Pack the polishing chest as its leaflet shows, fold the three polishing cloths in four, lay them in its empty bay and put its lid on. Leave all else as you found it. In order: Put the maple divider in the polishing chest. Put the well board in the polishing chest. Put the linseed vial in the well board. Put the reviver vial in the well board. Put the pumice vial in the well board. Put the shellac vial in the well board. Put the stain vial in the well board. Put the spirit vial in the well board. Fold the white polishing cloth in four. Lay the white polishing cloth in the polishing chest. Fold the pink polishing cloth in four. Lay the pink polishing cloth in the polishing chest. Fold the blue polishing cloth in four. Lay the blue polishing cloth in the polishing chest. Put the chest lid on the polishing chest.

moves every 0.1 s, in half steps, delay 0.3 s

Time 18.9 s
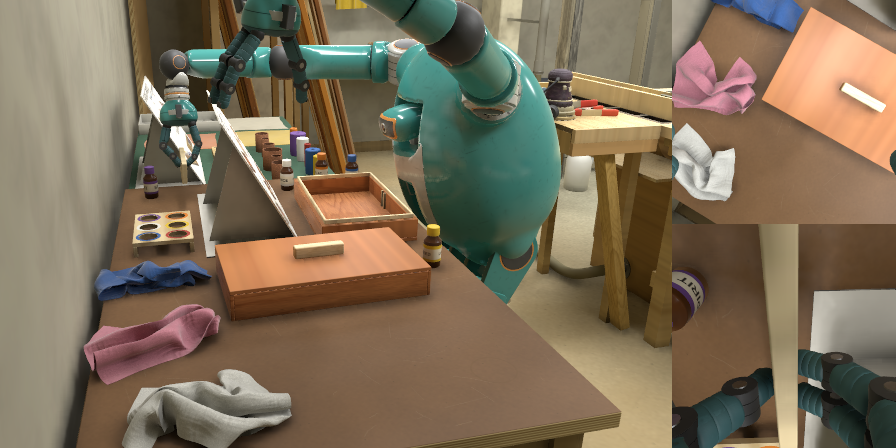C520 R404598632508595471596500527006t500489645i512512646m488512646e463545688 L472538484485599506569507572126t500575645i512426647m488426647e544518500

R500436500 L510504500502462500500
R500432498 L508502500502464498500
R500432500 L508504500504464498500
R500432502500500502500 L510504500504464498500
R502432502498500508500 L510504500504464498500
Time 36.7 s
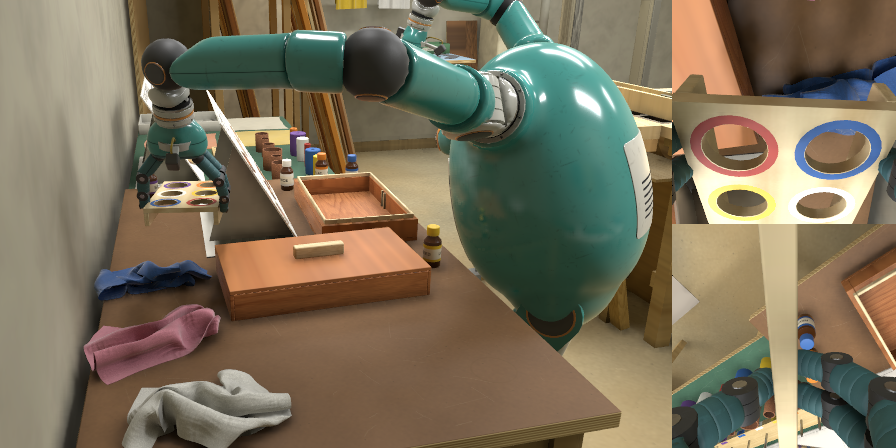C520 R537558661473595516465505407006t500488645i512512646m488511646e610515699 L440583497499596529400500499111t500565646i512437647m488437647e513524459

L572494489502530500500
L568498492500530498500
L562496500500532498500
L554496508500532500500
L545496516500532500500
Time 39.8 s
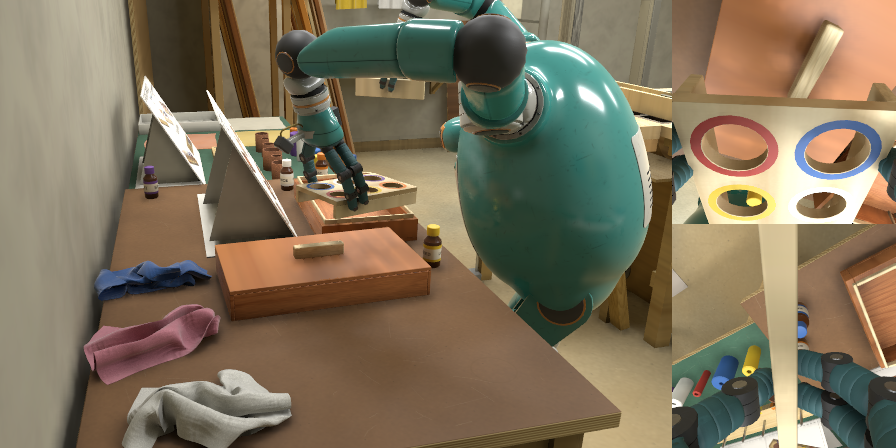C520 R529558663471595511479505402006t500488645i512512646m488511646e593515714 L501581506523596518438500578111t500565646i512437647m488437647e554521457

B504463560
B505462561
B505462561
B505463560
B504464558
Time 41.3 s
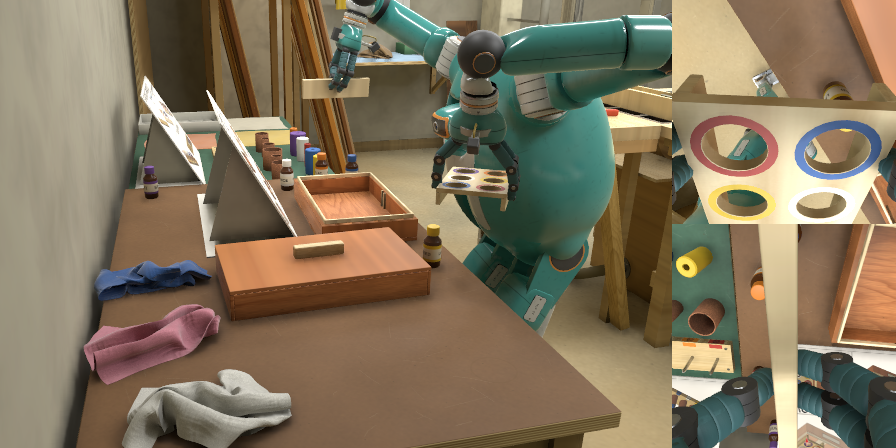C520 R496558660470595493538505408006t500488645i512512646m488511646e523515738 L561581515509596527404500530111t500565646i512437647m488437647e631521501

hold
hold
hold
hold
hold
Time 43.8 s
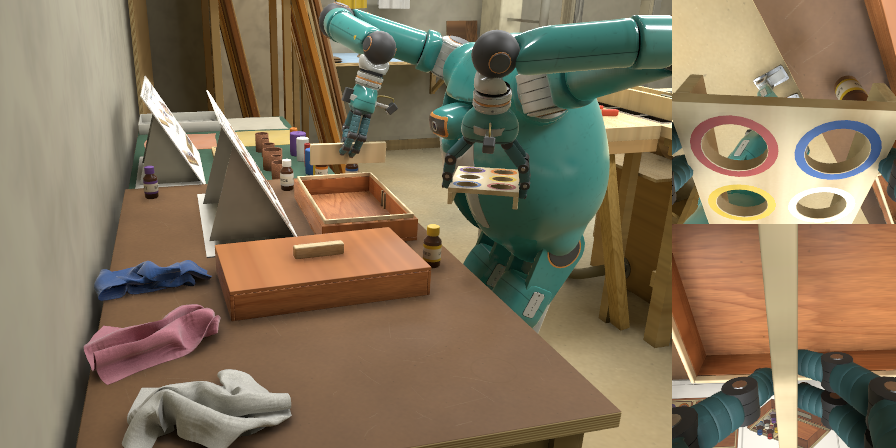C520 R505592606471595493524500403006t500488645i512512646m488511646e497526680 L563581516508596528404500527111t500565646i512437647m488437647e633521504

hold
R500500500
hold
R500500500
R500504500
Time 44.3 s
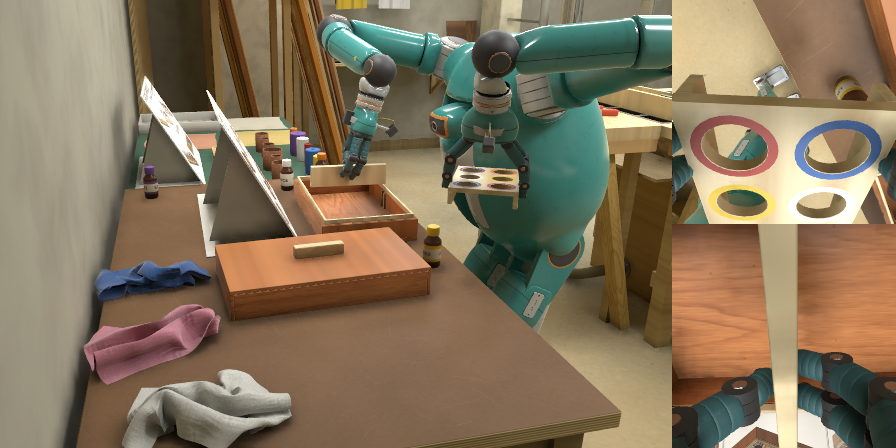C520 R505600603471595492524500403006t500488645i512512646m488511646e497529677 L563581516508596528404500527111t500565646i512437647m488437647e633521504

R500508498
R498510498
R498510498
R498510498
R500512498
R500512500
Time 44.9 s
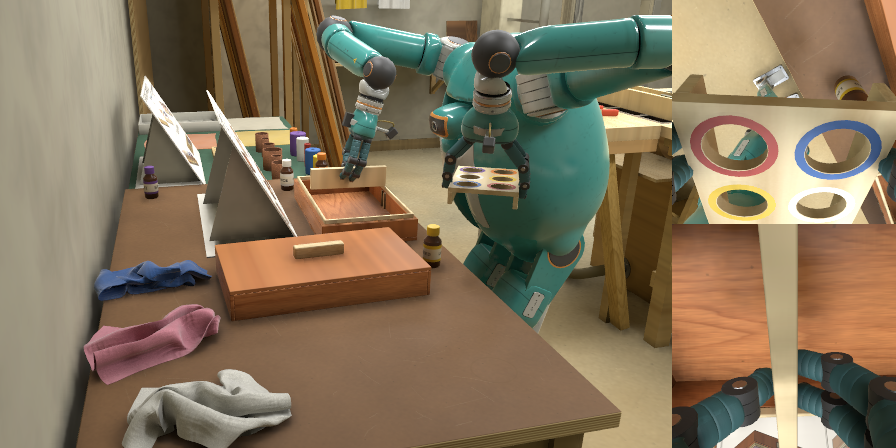C520 R505601603471595492524500403006t500488645i512512646m488511646e497531677 L563581516508596528404500527111t500565646i512437647m488437647e633521504

R500512500
R500510500
R500510500
R500510500
R500512500
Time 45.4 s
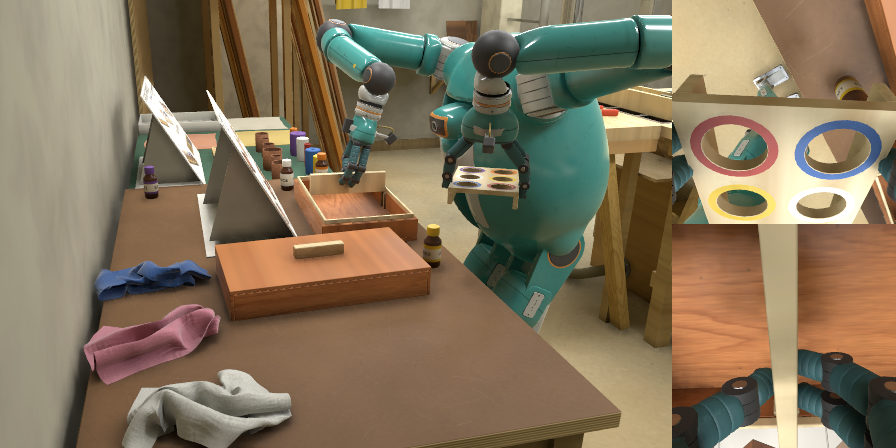C520 R505605603471595492524500403006t500488645i512512646m488511646e496533676 L563581516508596528404500527111t500565646i512437647m488437647e633521504

R500512502
R500512502
R500512500
R500512500
R500510500
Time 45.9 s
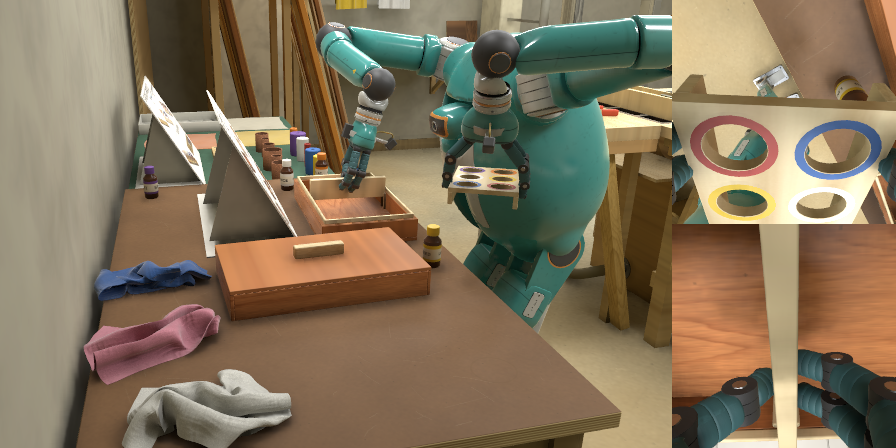C520 R505608603471595492524499403006t500488645i512512646m488511646e496535676 L563581516508596528404500527111t500565646i512437647m488437647e633521504

R500510500
R500512500
R500512502
R500510502
R500512500e502498494
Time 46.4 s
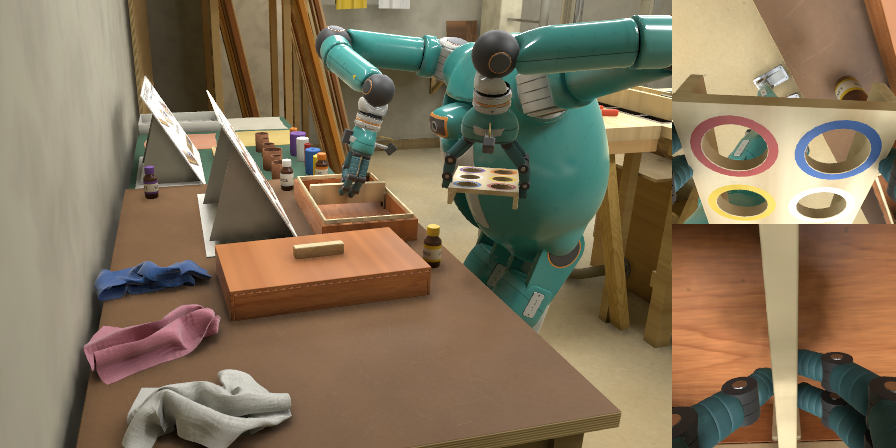C520 R505611603471595492524500403006t500488645i512512646m488511646e496537675 L563581516508596528404500527111t500565646i512437647m488437647e633521504

R500512500e502500494
R500510500
R502512502
R500512502
R500500500
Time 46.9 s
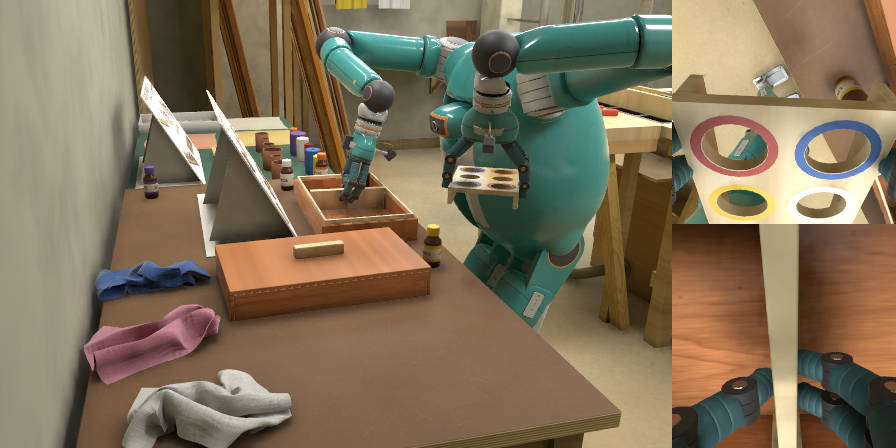C520 R505614603471595492524500403006t500488645i512512646m488511646e496538675 L563581516508596528404500527111t500565646i512437647m488437647e633520504

hold
hold
hold
hold
hold
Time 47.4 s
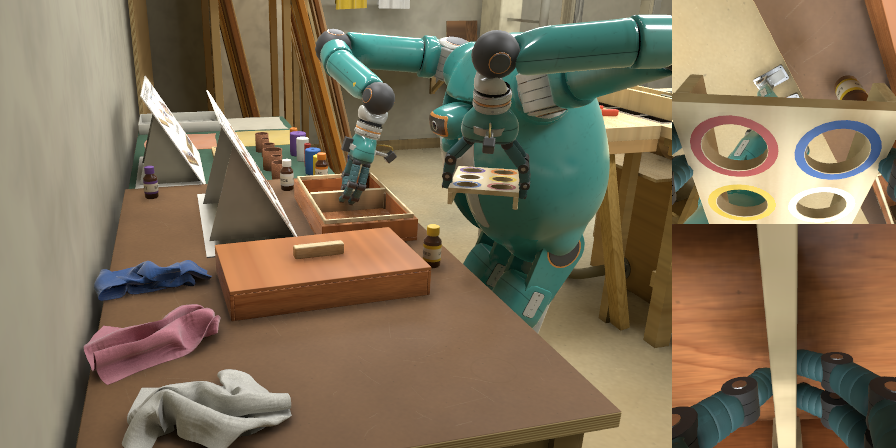C520 R505615603471595492524500403006t500488645i512511646m488511646e496538675 L563581516508596528404500527111t500565646i512437647m488437647e633520504

Rt500517492i500483492m500484492
Rt500507497i500493497m500493497
Rt500499500i500501500m500501500
Rt500498500i500502500m500502500
Rt500498500i500503500m500503500
Rt500497500i500504500m500504500
Rt500489500i500510500m500510500
Rt500486500i500513500m500513500
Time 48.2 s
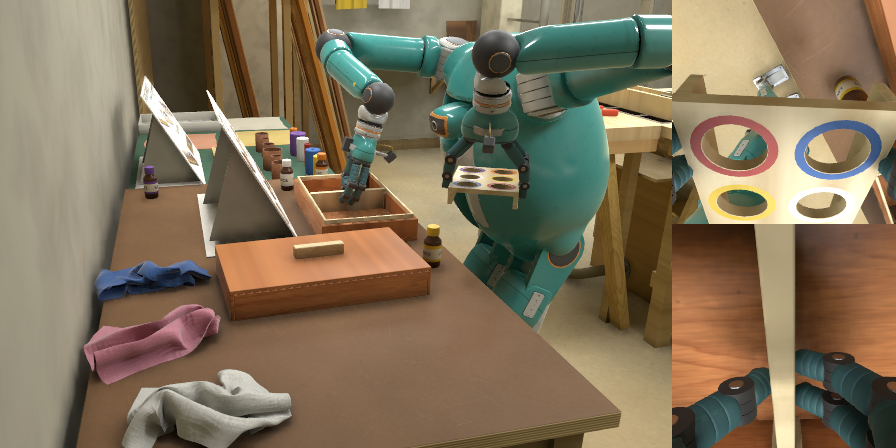C520 R505615603471595492524500403011t500485645i512514646m488513646e496538675 L563581516508596528404500527111t500565646i512437647m488437647e633520504

Rt500489500m500511500
hold
hold
hold
hold
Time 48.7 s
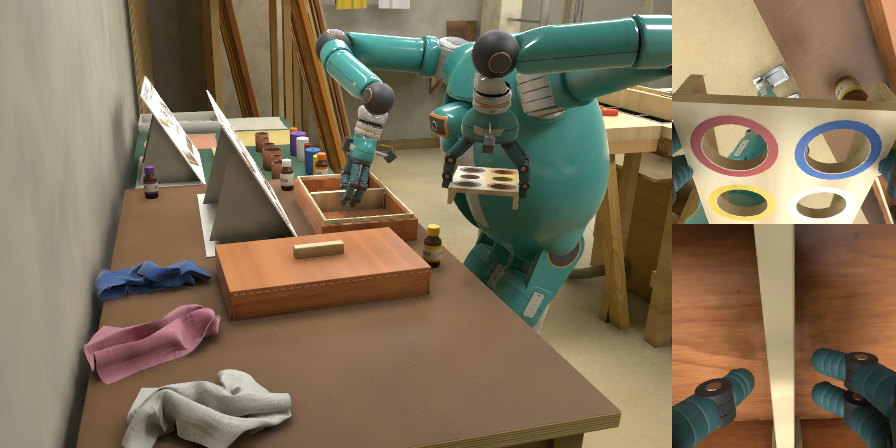C520 R505615603471595492524500403038t500472645i512527646m488526646e496538675 L563581516508596528404500527111t500565646i512437647m488437647e633520504

hold
R500486500 L486500511500506500500
R502470502 L467500525502514500500
R502454502 L449500538502522500500
R500444502 L434500548504528500500
R500438504 L428498553504530500500
R502440508502500500500 L430500556504530500500
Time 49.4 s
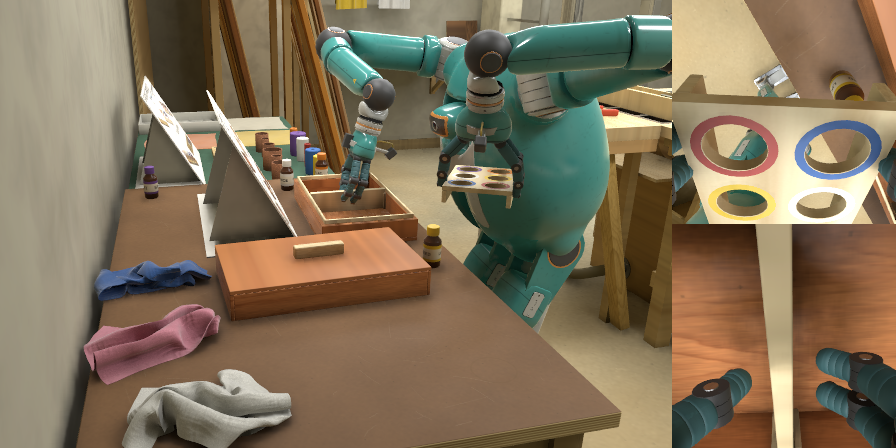C520 R505609603470595492524500403039t500471645i512527646m488527646e496535676 L557581521511596528407500536111t500565646i512437647m488437647e626521501

R502444514 L434500558502530500500
R501450522502498500500 L436502562502528500500
R497458530502492498500 L440504564502526500500
R497464538504486496500 L444506568500526500500e404510511
R496470548506482494500 L445506570500524502500e403506521
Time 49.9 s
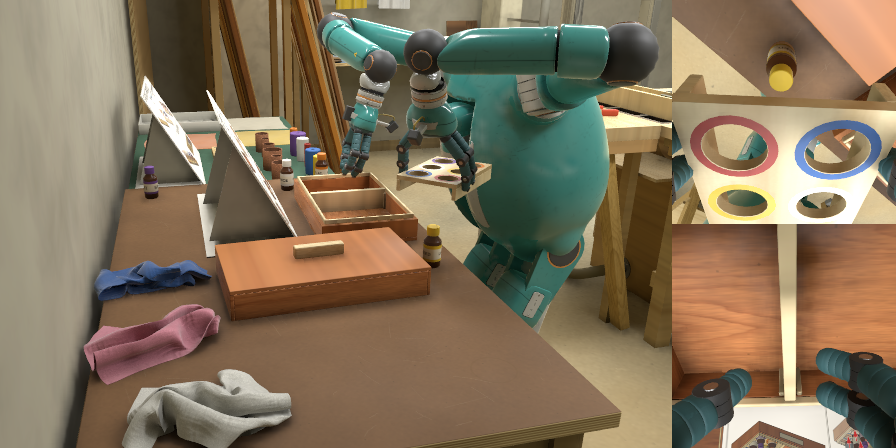C520 R505595605470595493525500403039t500471645i512527646m488527646e497526680 L540581534518595526419499559111t500565646i512437647m488437647e599526496

R494474556506482494500 L445506570500524502500
R494478560506482494500 L447506570500524500500
R494478560506482494500 L447506572500526500500
R494478558506482492500e514488565 L447506572500526500500
R494480560506482492500e518488563 L449508570500524500500
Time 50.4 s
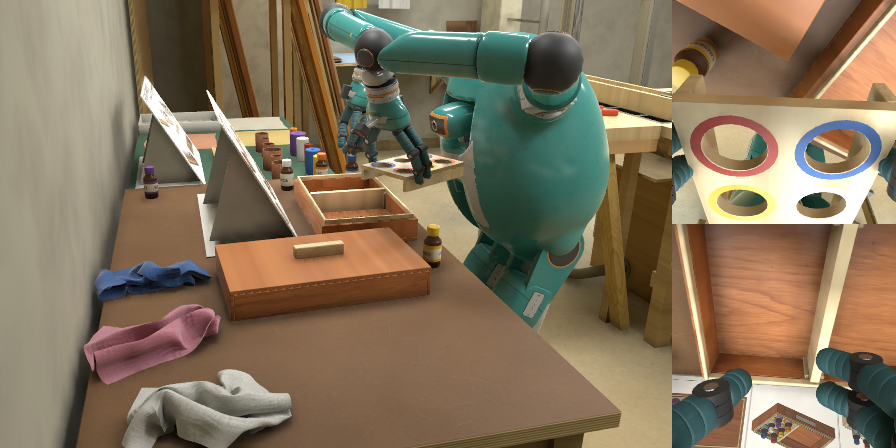C520 R504586618475597493538503408039t500471645i512527646m488527646e499522696 L525583553524595522435499576111t500565646i512437647m488437647e573529502

R494480560506482494500 L447508570500524502500
R494480560506482494500 L447506570500524502500
R496482560506484494500 L451508572500524500500e428504567
R498484560508484494500 L451510572500524500500
R500488560506480494500 L455512574500518500500
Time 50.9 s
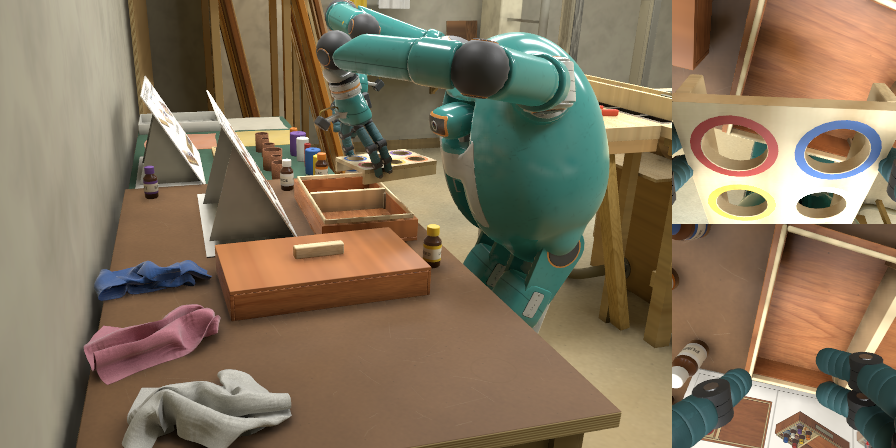C520 R502580634482598494554505416039t500471645i512527646m488527646e503520714 L511585572528595515455499589111t500565646i512437647m488437647e549533516

R500492560506480492500 L461514577500512500500
R502496560504480492500 L465518577500508502500
R504500558504478490500 L469520577500506502500
R506502558504478490500 L471522579500506500500
R506504558504478492500 L469524579500506500500
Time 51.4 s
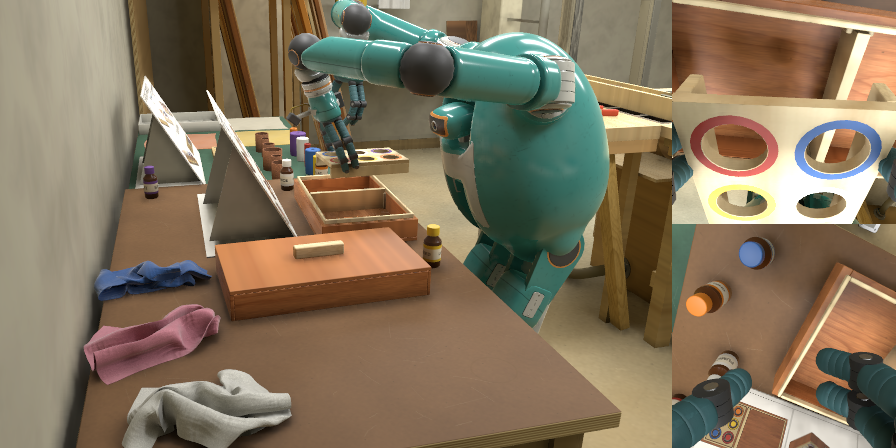C520 R502577650488599497568506427039t500471645i512527646m488527646e510521729 L499588592531595510471499596111t500565646i512437647m488437647e533535535

R506506560504478492500 L471528573502506502500
R506506558504478492500 L476532567502504502500
R506504546504482494500 L484534547
R505502532504488494500 L491534526
R501502516502494496500 L496522508500500500500
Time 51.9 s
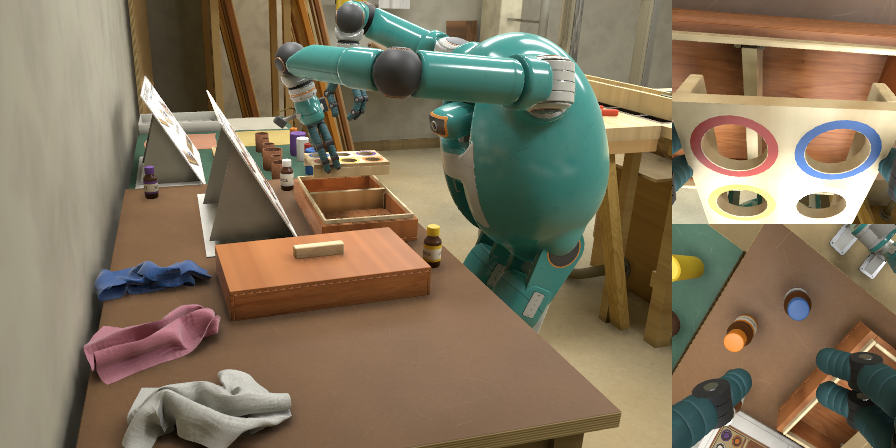C520 R504578668497600499584502445039t500471645i512527646m488527646e520523743 L491596615531595509477499597111t500565646i512437647m488437647e525540556

hold
hold
L500498500
hold
L500502502
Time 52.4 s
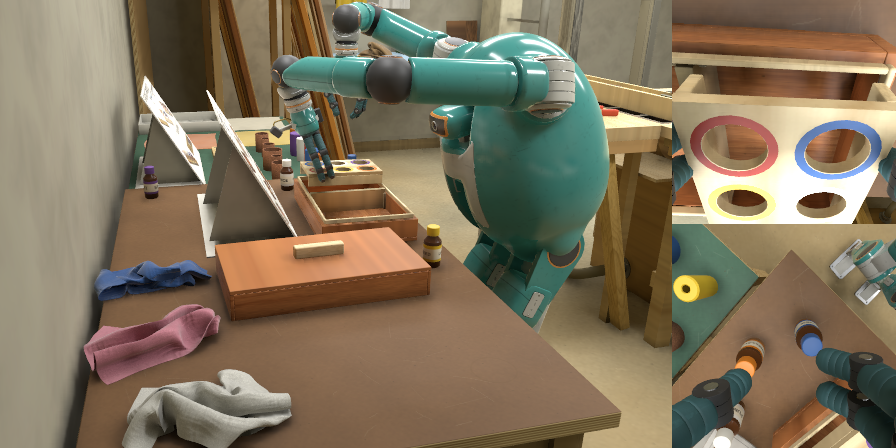C520 R504578673500600500587500450039t500471645i512527646m488527646e523523745 L490601618531595509477499597111t500565646i512437647m488437647e524543560

L500504504
L500508504
L500508502
L500508502
L500508502
L500508500
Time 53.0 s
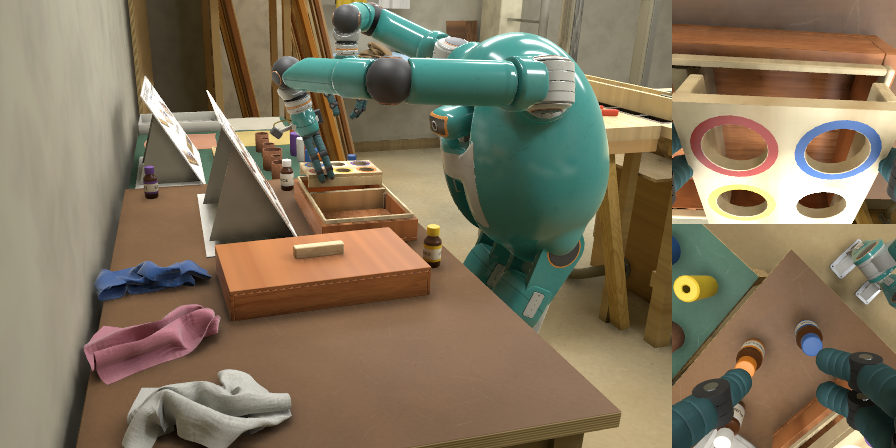C520 R504578673500600500587500450039t500471645i512527646m488527646e523523745 L489602619531595509477499597111t500565646i512437647m488437647e524543560

L500508500
L502508500
L502508500
L500508500
L500508500
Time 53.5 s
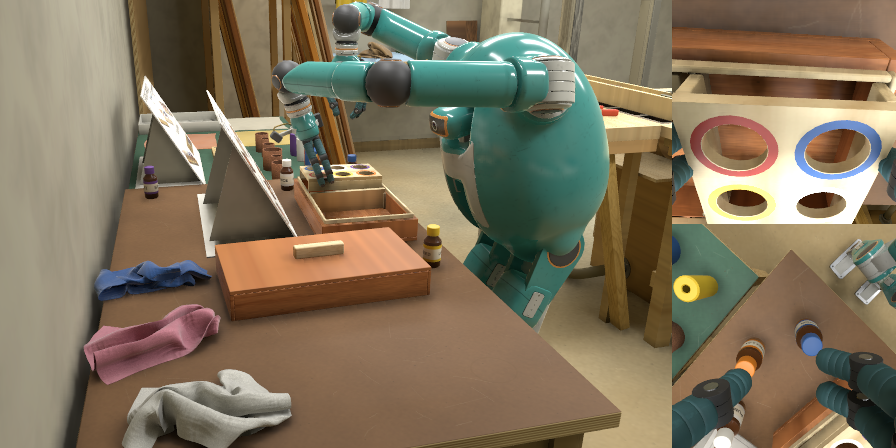C520 R504578673500600500587500450039t500471645i512527646m488527646e523523745 L490605619531595509477498597111t500565646i512437647m488437647e524545560

L500508500
L500508500
L500508500
L500500500
hold
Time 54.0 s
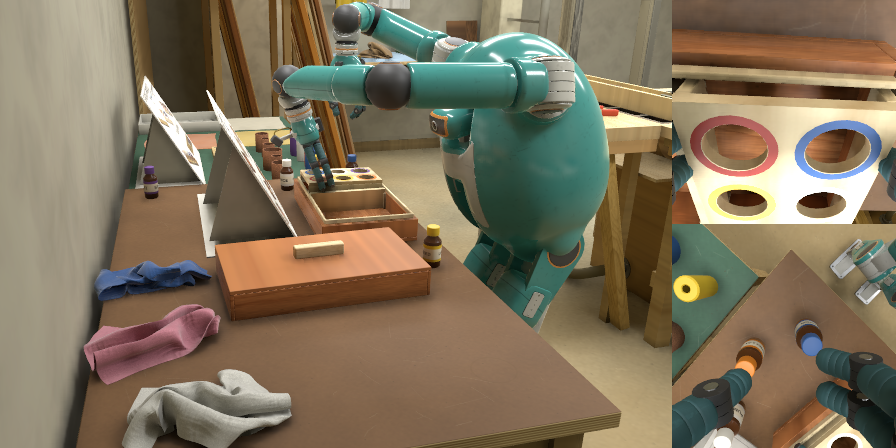C520 R504578673500600500587500450039t500471645i512527646m488527646e523523745 L490607619531595508477499597111t500565646i512437647m488437647e524546561

hold
hold
hold
hold
Lt500484502i500514502m500513502
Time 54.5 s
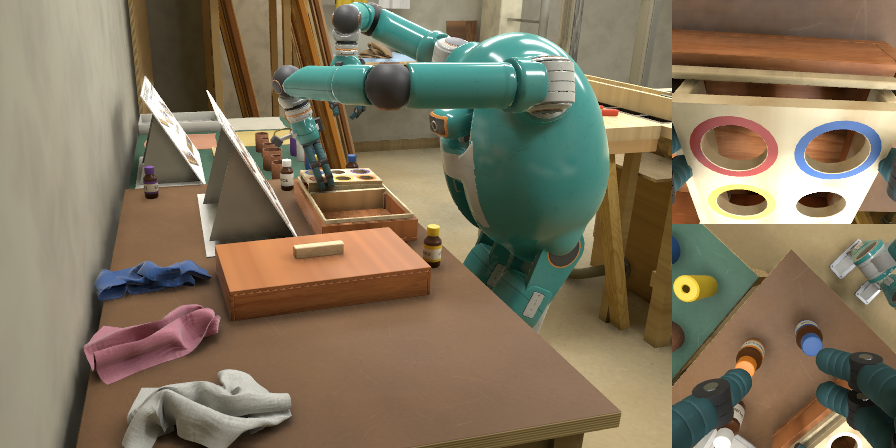C520 R504578673500600500587500450039t500471645i512527646m488527646e523523745 L490607619531595508477499597111t500565646i512437647m488437647e524546561

Lt500497501i500502501m500502501
Lt500501500i500499500m500499500
Lt500502500i500497500m500497500
Lt500503500i500497500m500497500
Lt500504500i500495500m500495500
Li500496500
Li500497500
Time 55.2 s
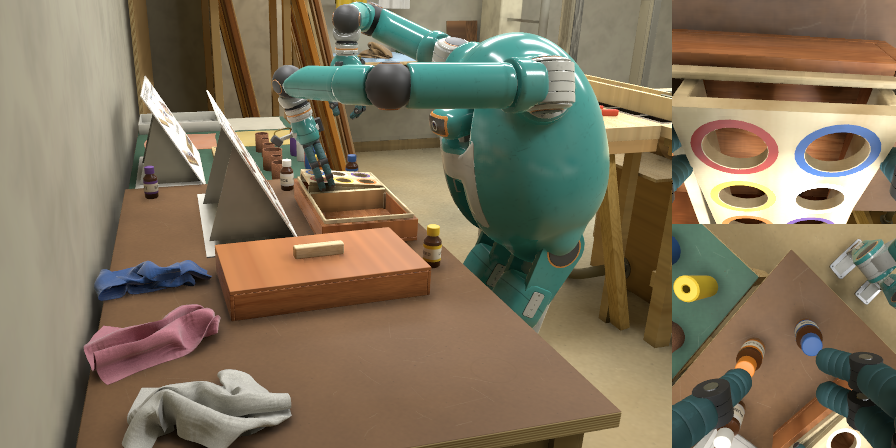C520 R504578673500600500587500450039t500471645i512527646m488527646e523523745 L490607619531595509477499597117t500568646i512434647m488434647e524546561

Lm500499500
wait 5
R500502498t500498500i500502500m500502500 L502480498t500493500i500506500m500506500
R502506498 L504460496t500488500i500512500m500511500
R502508496 L510440492t500489500i500511500
R502510496 L515432485t500492499i500511499m500510499
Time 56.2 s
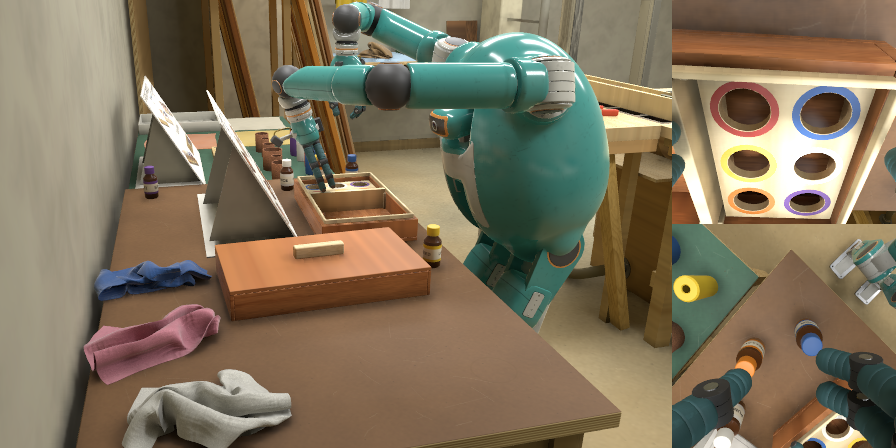C520 R504578673500600500587500450040t500471645i512528646m488528646e523524745 L490605619531595509477499597123t500570646i512431647m488431647e524545560

R502510496 L521436471498496502500t500495499i500511499m500510499
R504512494 L527450459496490504500t500495500i500511500m500510500
R504512494 L534466443496484506500t500494500i500513500m500512500
R502512494 L538480433496480506500t500493500i500513500m500512500
R502512494 L543488425496480506500t500492500i500512500m500512500
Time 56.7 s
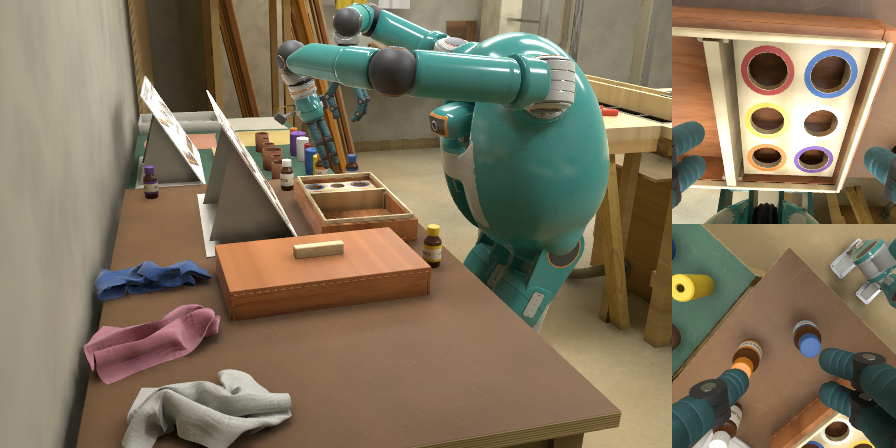C520 R505581672500600500587500450043t500470645i512529646m488529646e522524745 L494590614529595508475499597093t500557645i512448646m488446647e527536551

R502510496 L545488424496480506500t500491500i500512500m500512500
R504510496 L545488424496480506500t500491500i500511500m500512500
R504512496 L545490424496478506500t500491500i500505500m500505500
R502512496 L543492423496478506500t500491500i500504500m500505500
R502510494 L543490423496480506500t500488500m500503500
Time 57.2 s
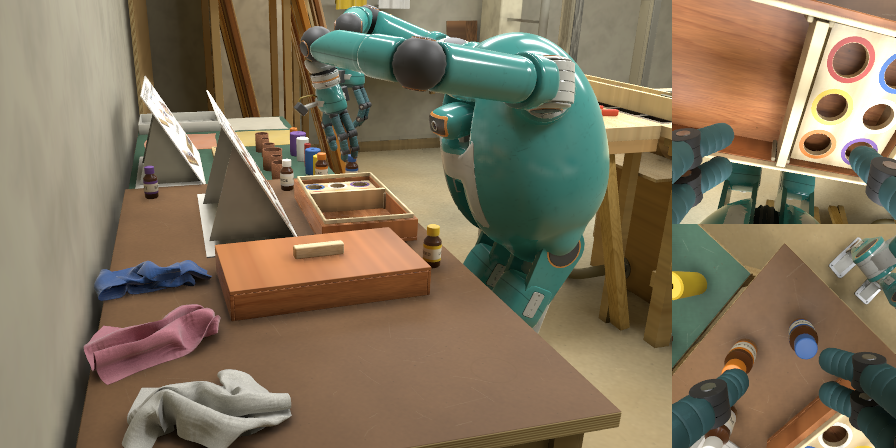C520 R506584670500600500587500450043t500469645i512529646m488529646e520525744 L504585595521597509458501591065t500547646i512465647m488463647e539531528

R502510494 L543488423496480508500t500498500i500503500e574480439
R502512496 L543490423496480508500t500491498i500509498m500510498e580480443
R504512496 L545492424496478506500t500498500i500501500m500501500
R504510494 L545494424496478506500t500491498i500505499m500505499
R502510494 L545498424494480506500t500499501i500496501m500497501
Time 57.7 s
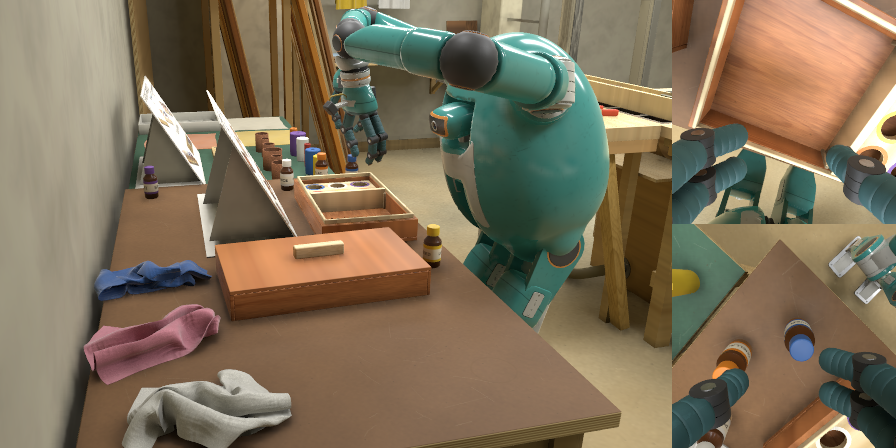C520 R506587669500600500587500450043t500469645i512529646m488529646e519527743 L516582574512599508440500580047t500535646i512471646m488470647e559527510

R502512496 L545502426494480506500
R502512496 L547508426494480504500
R504510496 L549512428494480504500m500498500
R504512496 L549518428494480504500
R502512494 L547520430496480504500
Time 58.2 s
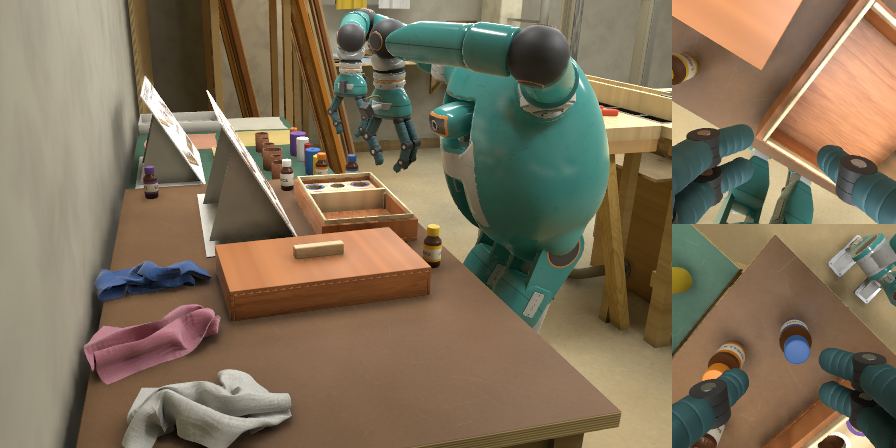C520 R507590668500600500586500450043t500469645i512529646m488529646e518528742 L528582553504600505426500567041t500530645i512472646m488472647e583526499

R502510494 L542526435496482502500
R502510496 L538532443496486502500
R502510496500498500500 L527538461496492502500
L517538479
R500504498 L506524492
